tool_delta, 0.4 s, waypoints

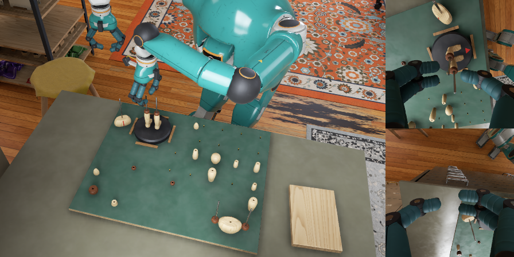R -262 797 1064, 0 100 0, 100 0 -5, 24, tips 0 -21 130, 12 20 130, -12 20 131. L -106 822 850, -4 100 -1, 53 3 85, 29, tips 0 24 130, 12 -22 131, -12 -22 131. Base. Camera 990, 4 75 66, 100 -5 0

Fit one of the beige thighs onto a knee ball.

R500500500500500500501t500499500i500500500m500500500 L440487469499499483501t500500500i500500500m500499500
